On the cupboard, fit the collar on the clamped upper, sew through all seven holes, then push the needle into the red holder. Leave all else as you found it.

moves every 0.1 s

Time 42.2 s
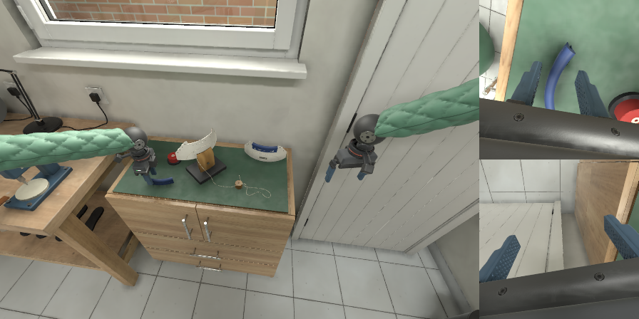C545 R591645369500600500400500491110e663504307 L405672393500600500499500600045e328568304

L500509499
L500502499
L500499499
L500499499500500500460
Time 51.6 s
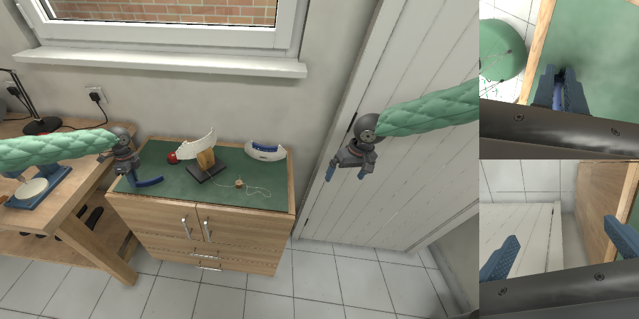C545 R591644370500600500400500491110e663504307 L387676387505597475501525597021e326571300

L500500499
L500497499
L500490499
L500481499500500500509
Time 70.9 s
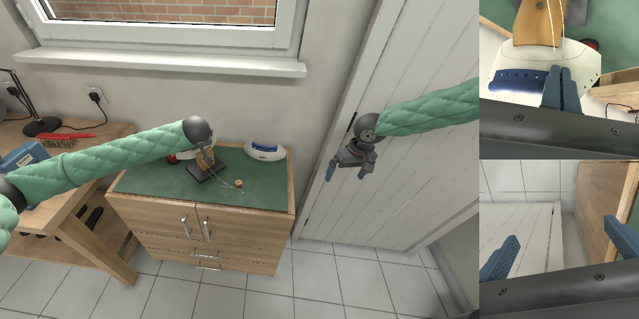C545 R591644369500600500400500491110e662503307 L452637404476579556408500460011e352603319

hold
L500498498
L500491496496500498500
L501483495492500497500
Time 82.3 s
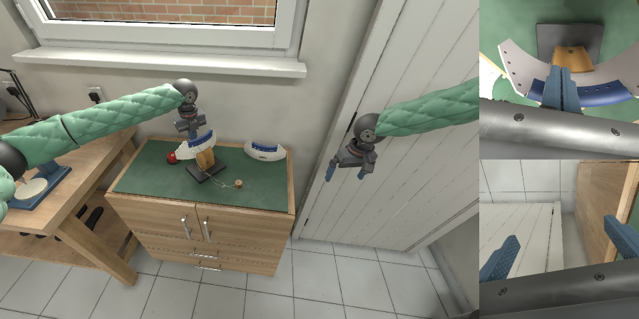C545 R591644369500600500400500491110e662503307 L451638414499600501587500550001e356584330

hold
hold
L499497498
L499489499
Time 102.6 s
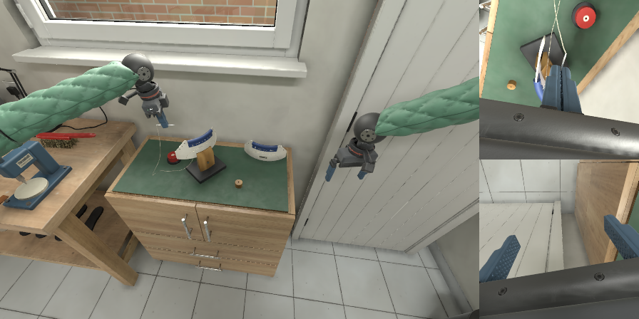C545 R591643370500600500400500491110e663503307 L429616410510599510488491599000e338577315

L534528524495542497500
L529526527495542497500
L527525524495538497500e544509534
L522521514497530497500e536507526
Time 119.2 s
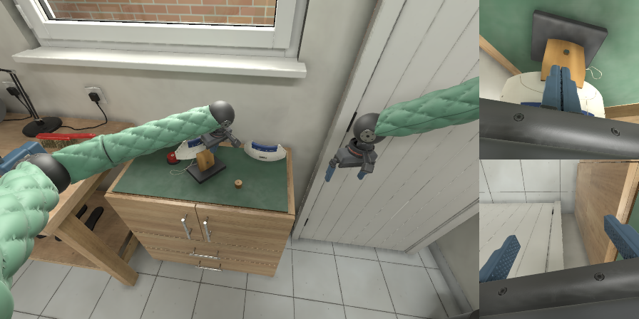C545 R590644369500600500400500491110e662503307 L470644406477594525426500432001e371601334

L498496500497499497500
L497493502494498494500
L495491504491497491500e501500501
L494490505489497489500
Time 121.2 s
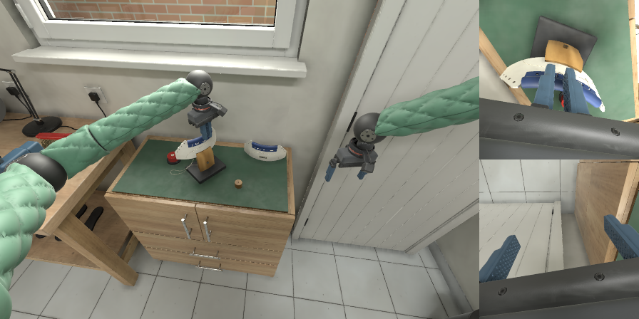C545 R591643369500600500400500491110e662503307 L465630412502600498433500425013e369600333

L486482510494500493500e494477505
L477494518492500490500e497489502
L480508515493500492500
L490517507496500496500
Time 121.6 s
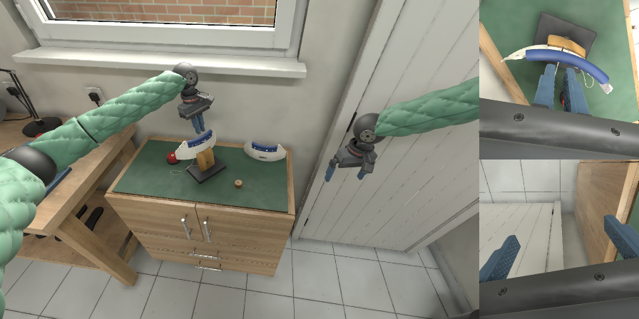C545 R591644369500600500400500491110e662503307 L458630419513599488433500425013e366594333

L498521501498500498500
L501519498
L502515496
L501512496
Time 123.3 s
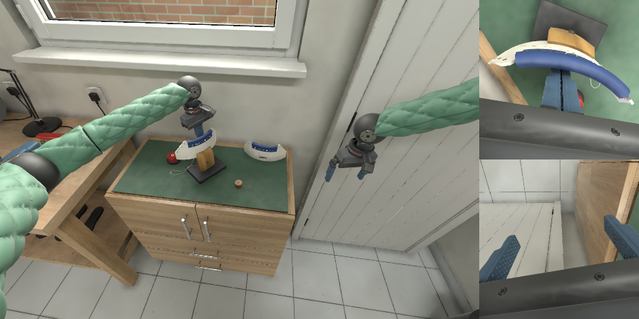C545 R591644369500600500400500491110e662503307 L457640420507600494433500425000e366598332

L487500510506500506500
L488499509504504504500
L491497506503513503500e502491505
L493496505502524502500e501491504
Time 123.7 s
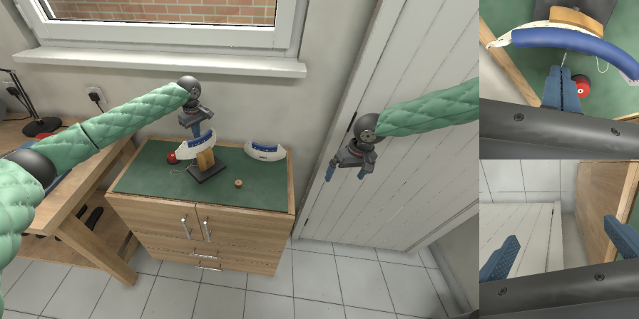C545 R591644369500600500400500491110e662503307 L452640424499600502427500432000e364595332

L492495506502535501500e500490504
L493496505502541501500e499490503
L494495505503544501500e499491502
L497496503503544499500e499494501
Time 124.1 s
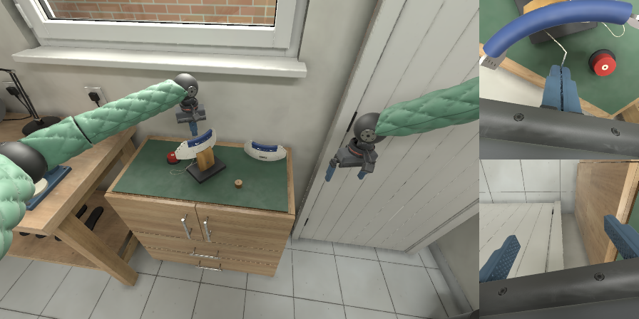C545 R591644369500600500400500491110e662503307 L450639427499600506401500484000e362590332

L498496502503545498500e498495500
L500497501503544498500e499498500
L501498500503544498500
L502499498503544498500
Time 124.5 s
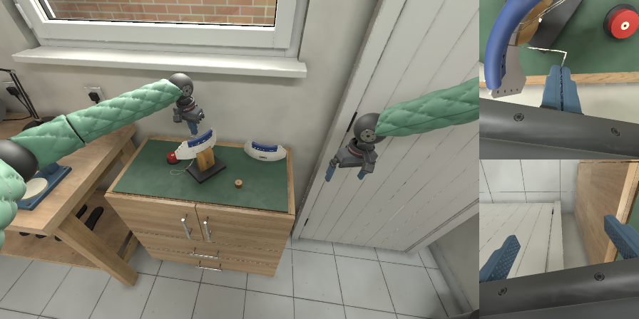C545 R591644369500600500400500491110e662503307 L450638428507599508414502550000e359587331

L503498497502545498500e503497503
L504498497502545498500
L503498497503545497500
L503498497502544497500
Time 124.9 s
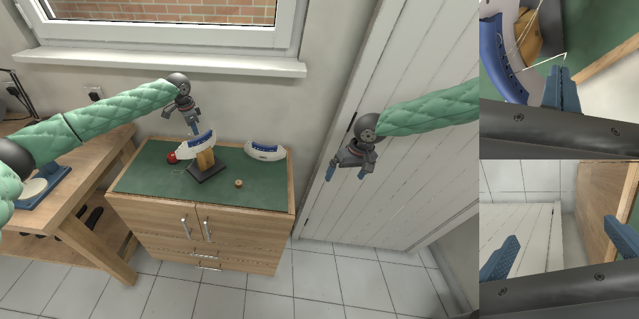C545 R591644369500600500400500491110e662503307 L452638427515599504465502594000e358586331

L503498496502544497500e510499508
L505498495501543497500e512498509
L505498495500543497500e516501511
L504498495500538498500e516500511
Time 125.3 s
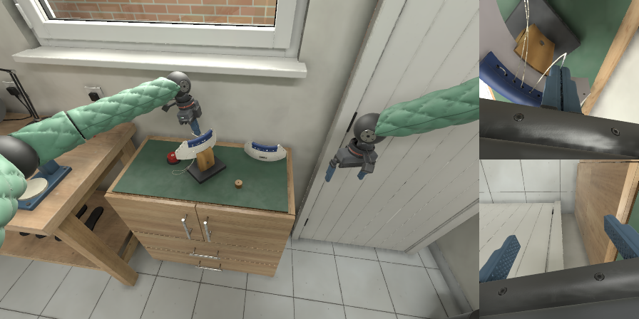C545 R591644369500600500400500491110e662503307 L454638426519598493531501595000e361585333

L502498496500529498500e514500510
L501498497500518499500
L500499498500508500500
hold
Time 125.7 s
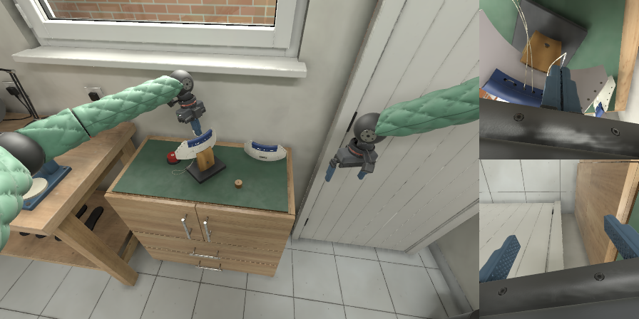C545 R591643369500600500400500491110e662503307 L455637425518598487558500581000e363584334

hold
hold
hold
L500499498
L501499497
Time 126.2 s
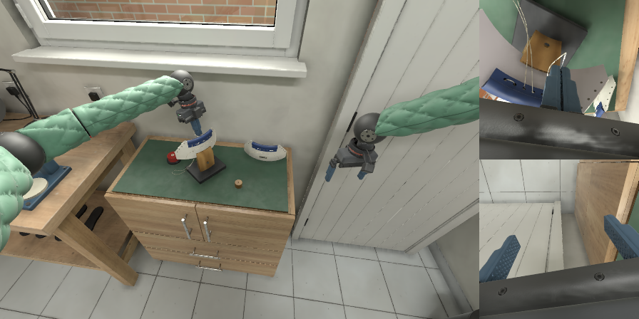C545 R591644369500600500400500491110e662503307 L455638425518598487558500581000e363584335

L502499495
L503498495
L503498495
L504498495
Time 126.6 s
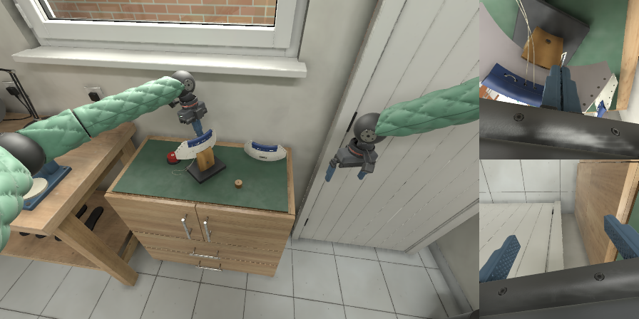C545 R591643369500600500400500491110e662503307 L457637423518598488558500581000e363585334

L504499496
L504499496
L503499495
L503498495
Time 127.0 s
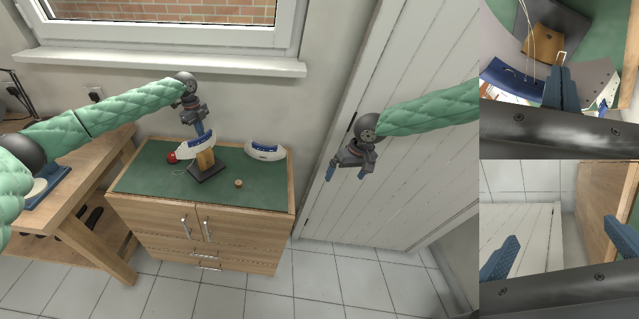C545 R591644369500600500400500491110e662503307 L459638422517598487558500581000e363585334

L503498496
L504498496
L504499496
L503499496
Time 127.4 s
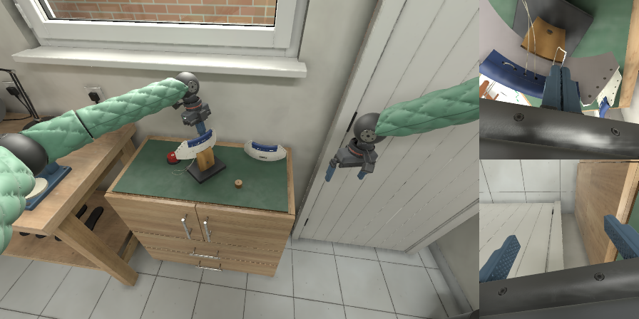C545 R591643369500600500400500491110e662503307 L461638421518598487558500581000e364586335

hold
L499498499500500500513
hold
hold
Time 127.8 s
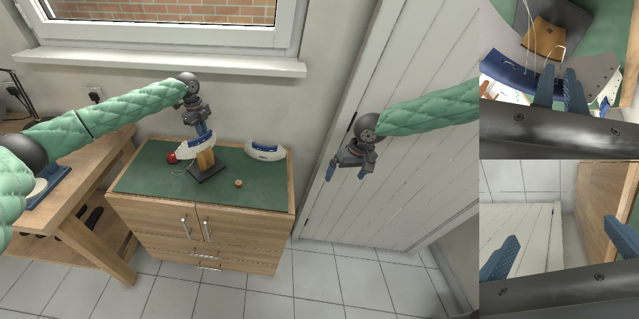C545 R591643369500600500400500491110e662503307 L461638420517598487558500582013e364586335

hold
hold
hold
L496502501499500498504
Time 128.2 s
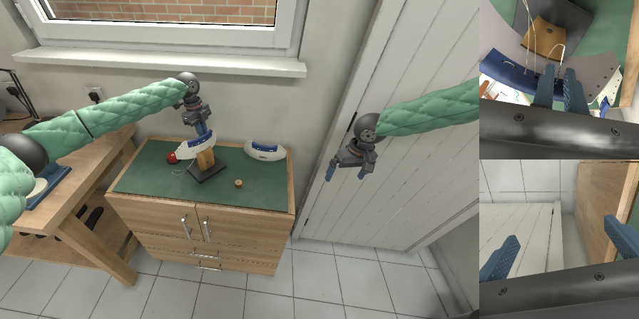C545 R591644369500600500400500491110e662503307 L461638420517598487558500581013e364586335

L492505503498499496500
L489507505497499495500
L487508507496499494500
L488508506496499495500
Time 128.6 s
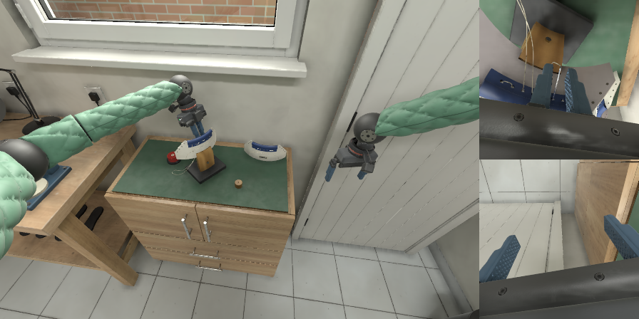C545 R591643369500600500400500491110e662503307 L456642424526595482557500582017e363589333

L491507504497499496500
L495502502
L498499499500500499500
hold
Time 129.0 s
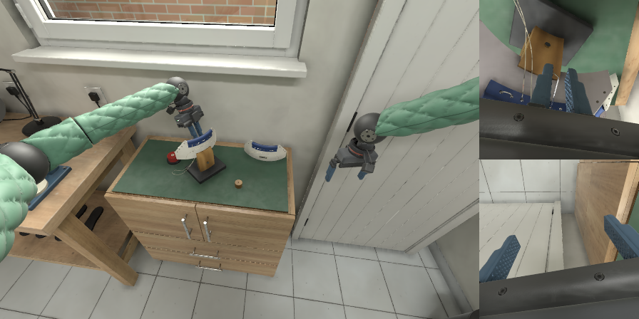C545 R591644369500600500400500491110e662503306 L455643424528594481556500583017e363591333

L499499499
L499499499500500500483
hold
hold
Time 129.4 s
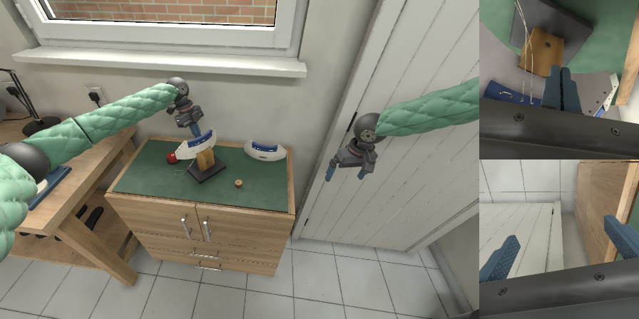C545 R591644369500600500400500491110e662503307 L455643424528594480556500583001e363591333

hold
L499498499501500500500
L500496498503500503500
L502494497505500507500e506490507
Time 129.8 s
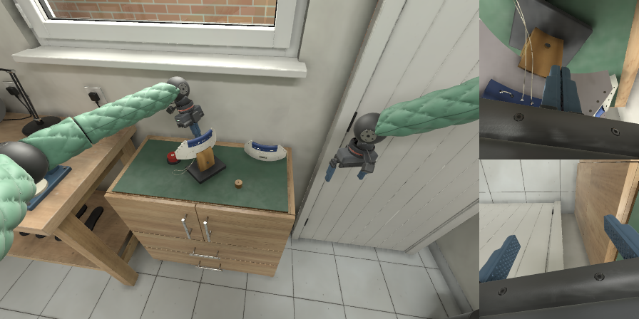C545 R591644369500600500400500491110e662503307 L455642424525595483556500583001e363590333

L504491496507501511500
L505489495509501513500
L507490494511501515500
L508491494511501515500
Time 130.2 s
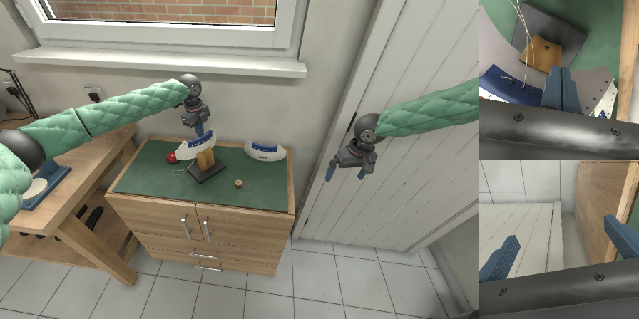C545 R591644369500600500400500491110e662503307 L458639423504600497558500582001e363583335

L507494493506500509500
L505497494
hold
L500499498500501500512
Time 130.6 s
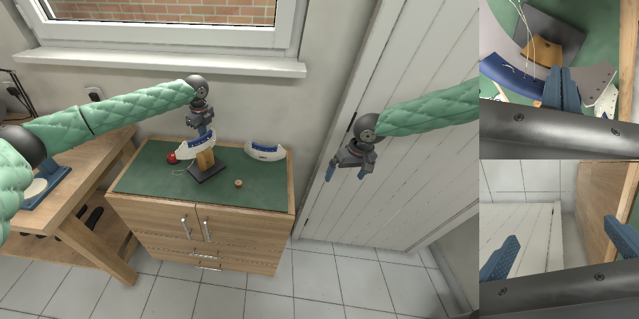C545 R590644369500600500400500491110e662503307 L460638421499600501558500582001e365581337

hold
hold
hold
L499497499
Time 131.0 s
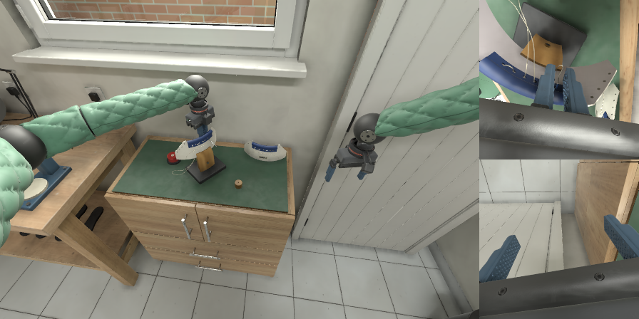C545 R591644369500600500400500491110e662503307 L460638421499600501558500581013e365581337

L498490499
L498481499
L500474498501500500500
L504472496502500502500
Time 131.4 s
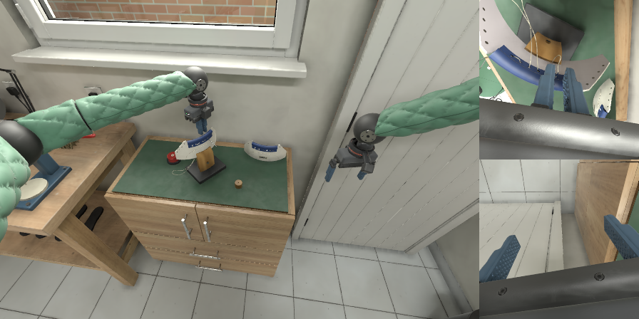C545 R591644369500600500400500491110e662503307 L460630421499600502558499581013e364578337

L514482488505500507500e513487511
L523494482507500511500
L519506486506500508500
L509516492504500505500
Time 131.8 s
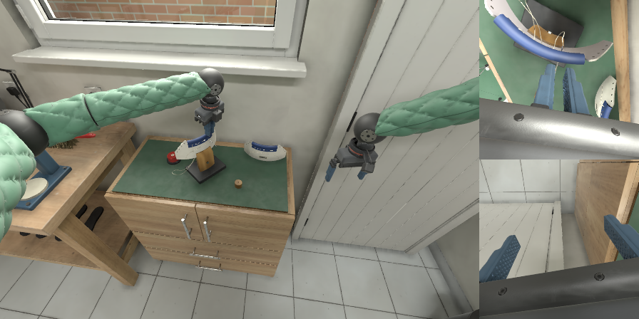C545 R590644369499600500400499491110e662503307 L468629416486599510558500581013e368574341

L500521497
L498521499
L496516500
L497511500
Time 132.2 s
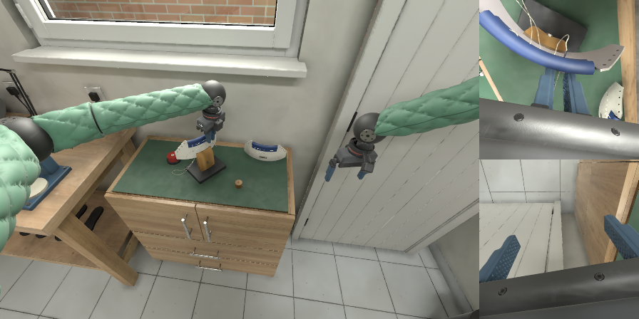C545 R590643369500600500400500491110e662503307 L467638415485598511558500581013e369578340

L498505500
L500501499
hold
hold
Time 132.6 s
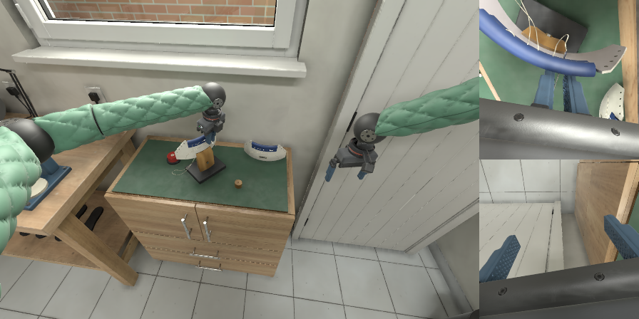C545 R590644369500600500400500491110e662503307 L467639416485598511558500581013e369579340

L498498499500500500487
hold
hold
hold
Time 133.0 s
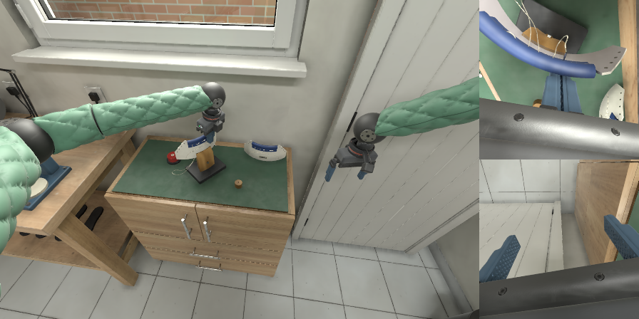C545 R590643369500600500400500491110e662503307 L467639416485598511558500581001e369579340

L500499498500500499500
L502499497498500497500
L504499496496500495500
L506500494494500493500
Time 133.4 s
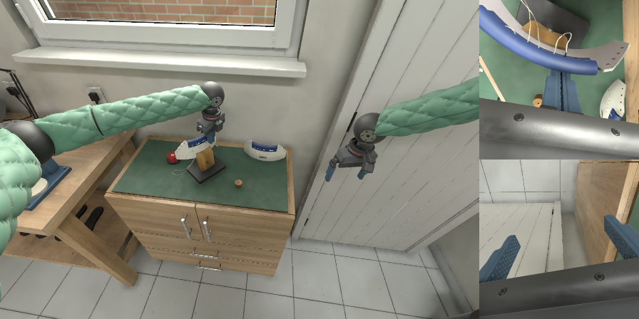C545 R590644369500600500400500491110e662503307 L468639415489599508558500581000e369580340

L509500491494500491500
L512500490495500492500
L512499490496498494500
L510499491497491496500
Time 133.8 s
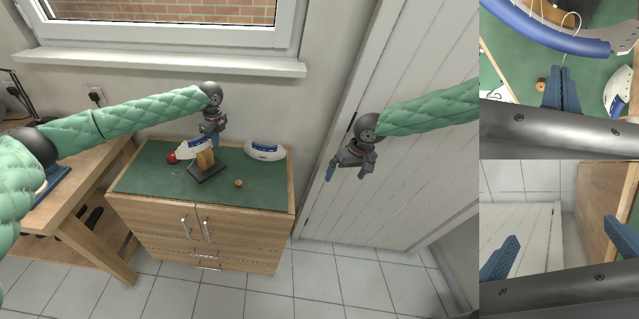C545 R591643369500600500400500491110e662503307 L474640411501600499555500583000e369584339

L506498494499483498500e506505502
L507496495500472498500e506505502
L508495494500463497500e506509501
L508496494499459497500
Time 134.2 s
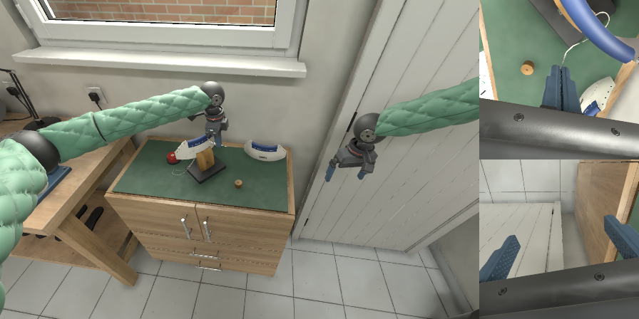C545 R590644369500600500400500491110e662503307 L477639409504600500520499598000e369586338

L506496496499457497500
L504496499501456497500
L502498500502457498500
L501498500503457499500e505509500
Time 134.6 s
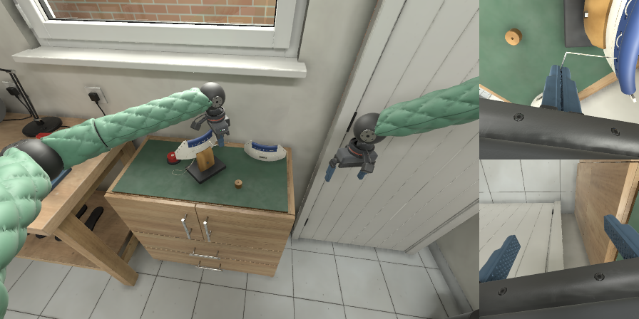C545 R590644369500600500400500491110e662503307 L479638409507600505449499586000e370591337

L500497501503457499500
L499498502503457498500
L498499502503458498500
L497498503503458498500e509509502
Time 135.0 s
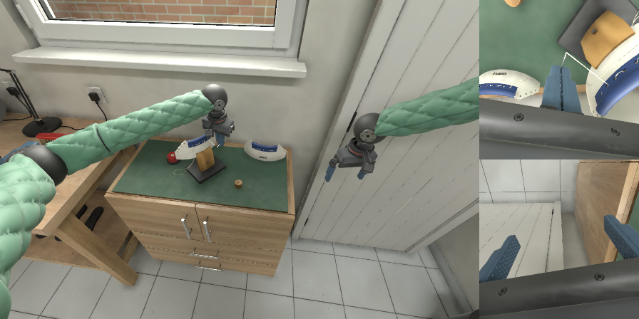C545 R590644369500600500400500491110e662503307 L479638410503599513407498537000e370596336

L497498503503457499500
L496499503503456499500
L497499503503458498500
L497498504503457499500e517511505
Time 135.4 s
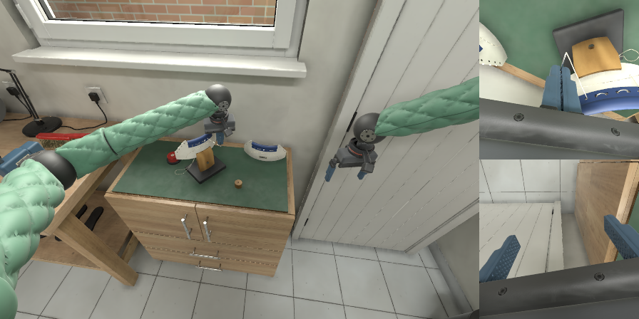C545 R590644369500600500400500491110e662503307 L478638412496599517402499480000e374600336

L496498504503457500500e519510506
L495498504502458501500e520508507
L495498505502459502500e517492512
L496498504502468502500e508475514
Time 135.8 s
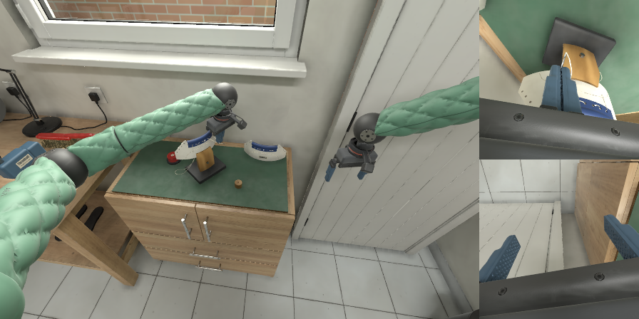C545 R590644369500600500400500491110e662503307 L477638414484598513434499425000e380601339

L497497503502478501500e506478511
L498497500501488500500
hold
hold
